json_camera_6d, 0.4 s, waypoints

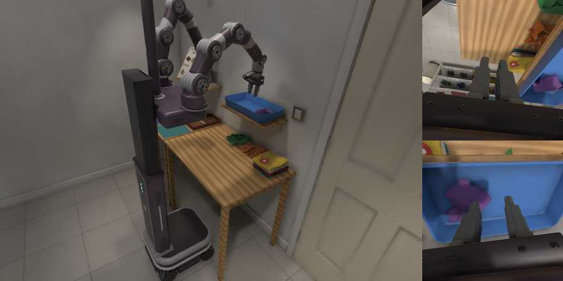R 260 -297 1466, -5 73 68, -70 -51 50, 37. L -28 -357 1495, 14 96 25, 84 -25 48, 14. Base. Camera 951, 2 -86 -50
{"right": {"position": [0.260, -0.297, 1.466], "rotation": [-0.716, 0.448, -0.535, -0.696, -0.514, 0.501], "gripper": 0.037}, "left": {"position": [-0.028, -0.357, 1.495], "rotation": [-0.523, -0.143, 0.840, 0.840, -0.254, 0.480], "gripper": 0.014}, "base": [0.000, 0.000, 0.000]}

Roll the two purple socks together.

{"right": {"position": [0.270, -0.288, 1.464], "rotation": [-0.406, 0.580, -0.706, -0.912, -0.310, 0.270], "gripper": 0.037}, "left": {"position": [-0.028, -0.357, 1.494], "rotation": [-0.523, -0.144, 0.840, 0.840, -0.254, 0.480], "gripper": 0.014}, "base": [0.000, 0.000, 0.000]}
